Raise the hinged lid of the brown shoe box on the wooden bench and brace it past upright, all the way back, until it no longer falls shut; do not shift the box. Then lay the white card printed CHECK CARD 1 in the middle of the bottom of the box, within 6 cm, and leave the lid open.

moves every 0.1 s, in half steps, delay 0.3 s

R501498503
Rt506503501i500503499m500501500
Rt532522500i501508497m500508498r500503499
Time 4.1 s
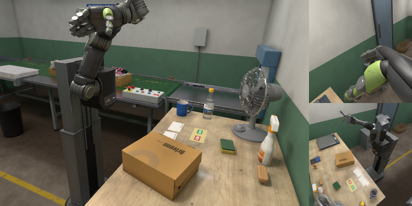C521 R457503397492554416401489503083t516498613i525600610m507602614r489602610l471598591e440517488

Rt551547488i502521488m499521491r498513494l497504498
Rt547568470i503527481m499527486r496521487l494508495
Rt516576457i503524481m498526484r494526481l490513489
Rt492558464i502515486r495519484l490513487
Ri501505494m499509493r496512488l493509490
Rt488512494i500502497m500506494r498504496l496504494
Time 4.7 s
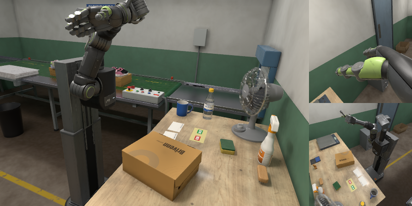C521 R457503397492554416401489503060t571547598i527622597m506624605r486615603l467602588e440517487

R501500503t491506498i500501499m500504495r499504496
R518520495499498502500i500501499m500504495e501500496
R544552484499494504500t498502499m500503496r500502498e505500486
R564576476501492506500t499501500i500501499m500503497r500500499e508500477
R569582472503490507500i500501498m500502497
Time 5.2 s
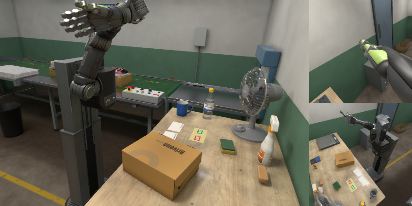C521 R458503397492553416401489503025t557593569i528630589m505638594r481632588l459611579e441517487

R569582472503490507500t498501500m500502498e523506470
R568580474501490506500m500501498r500499500e526510465
R566580477500488507500i500500499m500500499
R567582480502488508500m500499500r500499500
R564582490502486508500t499500500i500501499r500503496e532518478
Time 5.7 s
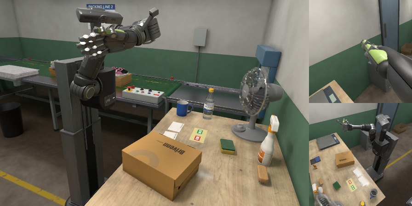C521 R474523390495554416402483495025t555594569i528630589m505641591r482630590l459611579e446518480

R563586504502482511500t499500500i500501499r500504495e522514486
R555586522502476516500e509506494
R547584541502472518500i500502497e495498497
R536576558504470519500i500501498e484490502
R526568568505468521500e478486504
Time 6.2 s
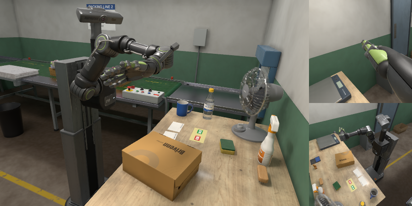C521 R492546387501555417405474482024t554594569i528630589m505640591r482629591l459611579e453522475

R518558577505468521500i500500499l500500499e473484504
R512552583504470519500r500499500e472484503
R507550587504470519500i500501499r500503497e473486497
R505548585504468522500i500501499l500500499e478488504
R505546585504468522500e483492500
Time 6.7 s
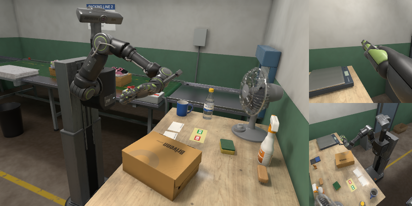C521 R501567406515559421423457453024t554594569i528628591m505640591r482630591l459611580e447519476

R504546587504470522500i500501498r500500499l500503496e491496496
R506546588504470522500r500500499e496500485
R507546587504470522500e503502488
R505548585505470521500i500501499r500499500e507504500
R505550585504470522500i500501499r499503496e516506494
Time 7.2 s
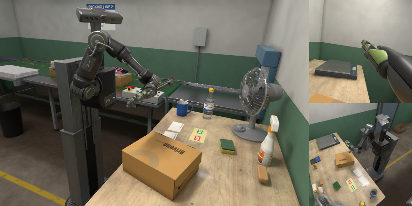C521 R502578427524565428446446435024t554594569i528629590m505640591r482631590l459610581e444517475

R505550585504470522500i501503496e524512490
R503550582504470522500
R501556578506468523500
R497562573506468523500r500499500
R491568567504468522500i500503497r500502497e537522503
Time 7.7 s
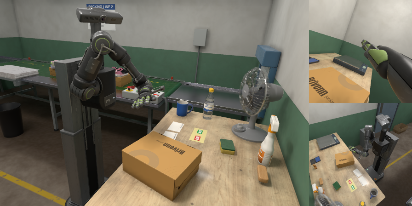C521 R504591450530572437478441422024t554594569i528629590m505640591r482630591l459611579e448520475

R489570560504470519500r500499500e544530496
R484576552505470521500r500504495l500500499
R480578544505472521500i500501499
R476578539504474519500i500501499e542538509
R477580538505472518500l500500499e550550497
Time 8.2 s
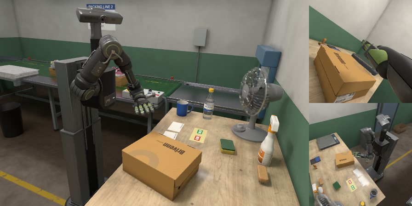C521 R502609468531580448513443419025t554594569i528631588m505640591r482628592l459612579e458526477

R477580535505472518500i500501499l499502497e552558491
R477580535504474519500e550566490
R482560527503480514500r500499500e537556489
R492526512r500502497
hold
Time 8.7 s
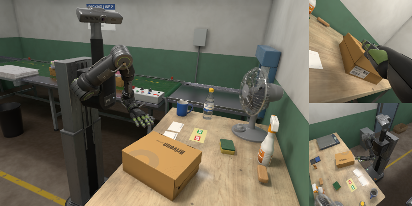C521 R495631478528587459543450424025t554594569i529632587m505640591r482630590l459610581e471540478

hold
R499498502
Rl500502497
R501514496e509516490
R503536488e521538483
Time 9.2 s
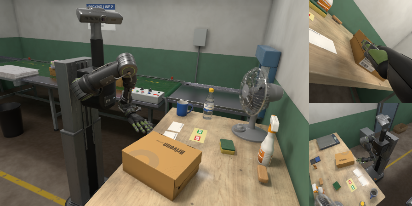C521 R494636480527588461549453427026t554594569i529632587m505640591r482630591l459611580e473543477

R506550480e524550482
R506552480e521552483
R508542481e514540486
R512526482e507520490
R516510484
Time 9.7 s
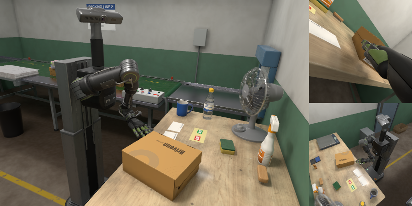C521 R495646477526588461549453427026t554594569i529632587m505640591r482630591l459611579e477553474

R516498487r500499500
R510488492m500501500r499503497
R504478498
R502468504
R504460505r500500499
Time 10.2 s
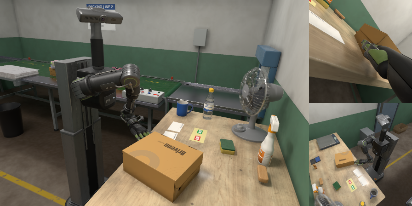C521 R498648473527588461549453427026t554594569i529632587m505640591r482629592l459611579e477554472

R504448505r500500499l500500499
R504434505500502500500m500499500e469444489
R504422501500508500500r500499500e461438483
R507412497499516502500m500501499r500503496l500500499
R506410492500522500500m500501499l499503497
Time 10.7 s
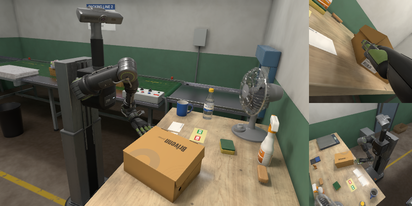C521 R499636474526588461549453426026t554594569i529632587m505640592r482630591l459611580e472544468

R503412485503522502500
R496412481507522504500m500501499e434444470
R490412479513522506500e425446469
R484414477516522506500l500500499e423462453
R481414471517522507500r500499500e425480440
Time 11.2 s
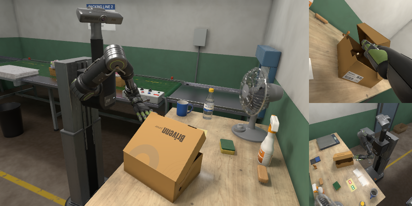C521 R500613471518590460536456418025t554594569i529632587m505640592r482630591l459612578e459530460

R478420461518522505500r500502497
R477424456517522504500l500500499
R473430451517522504500l500500499
R471436447518524505500
R469446445518522502500l499503496
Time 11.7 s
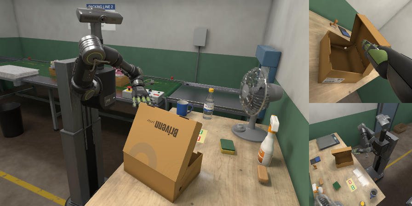C521 R494591462507596473520472406026t554594569i529632587m505641591r482629592l459611580e438525445

R473458448516520501500
R479468457513516502500
R485474468509514501500
R501468484503512499500
R521454497499512497500
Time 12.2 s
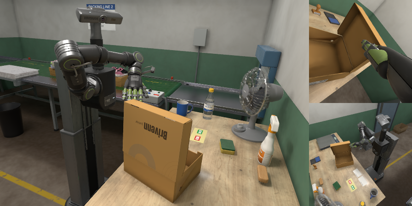C521 R487578448501599489503489401026t554594569i529632587m505641591r482630591l459611579e423530434

R532440492496518495500
R529430471493526493500
R519440443492532490500e504484519
R507464425492534487500r500499500l500500499e493492510
R502480415490536486500r500502497e494498501
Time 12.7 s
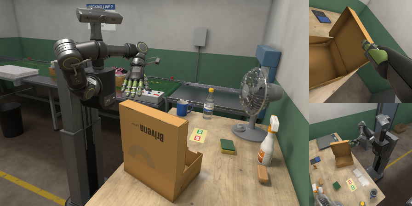C521 R491565443502599488487489402026t554594569i529632587m505641591r482630591l459611579e425527437

R500488413491534489500e499504494
R500490413491534489500r499504495l500500499e503506492
R500490413491536489500l500503497
R500490413491536489500
R500490413489534488500
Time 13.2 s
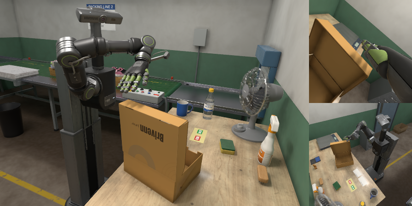C521 R492559421508598480455486412026t554594569i529632587m505641591r482630591l459610581e424527438

R500492435492526490500r500499500
Rr500503497
R499498497l500500499
hold
Rr500500499
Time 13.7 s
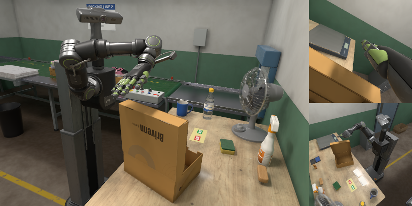C521 R493557402510596473434486426026t554594569i529632587m505641591r482629592l459613577e428528436

Rr500500499
Rl499500500
R501498506r500499500
Rr500503496l500500499
Rl500501499
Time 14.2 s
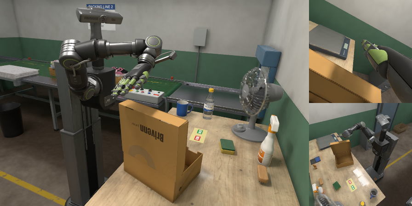C521 R493557403510596473434486426026t554594569i529632587m505641591r482630591l459611579e428528436

Rl500502498
hold
Rr500501498l500501498
Rt510492505i499495505m500497503
Rt518471520i498487513m501490510r501497503l501499501
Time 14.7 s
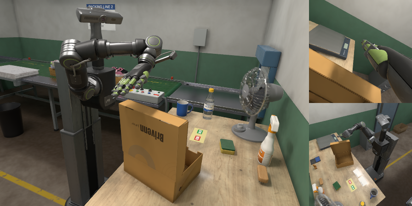C521 R493557403510596473434486426026t554594569i529632587m505641591r482630590l459612578e428528436

Rt510446535i497475519m501477518r504490509l504496505
Rt480427541i497475517m501473518r505481514l508490510
Rt451431530m501472514r505481513l510487512
Rt454451514i499489505m501481507l508491507
Rt467473501m500489503r502491504
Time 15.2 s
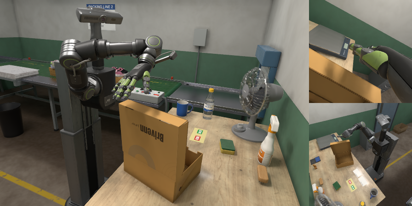C521 R493557403510596473434486426051t567550600i526611604m506622607r485619600l462609582e428528436

Rt486487498l503498502
Rt492493498l503499501
R504516501
R514542497l501498501
R517558492
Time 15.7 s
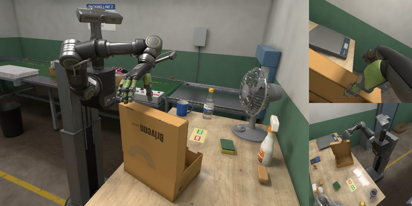C521 R493557403510596473434486426083t518500614i525600609m506603614r489603609l469599590e428528436

R517560490502500497500
R503542485507500493500
R485518476513500487500l501499501
R472504469517500485500
R469502467520500485500
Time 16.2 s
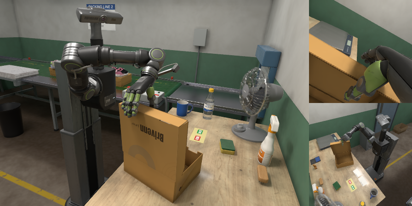C521 R496570400512596475434489426083t516498613i525600609m506603614r489602610l470597591e429532433

R471504468520500485500l500501500
R474508468520500485500
R474510468517500485500
R472510469517500485500
R469516464521500483500
